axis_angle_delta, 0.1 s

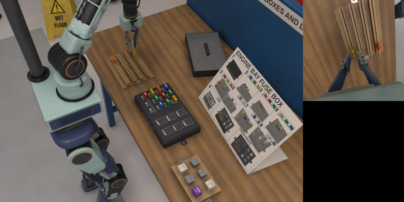R 391 265 84, 0 0 -100, -100 -1 0, 22. Base. Camera -72 -873 1156, 28 56 -78, 89 -45 -1

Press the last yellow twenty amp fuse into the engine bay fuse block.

position: 0.0 0.0 0.1; rotation: 0.72 -0.64 0.26 0.2
base: 0.0 0.0 0.0
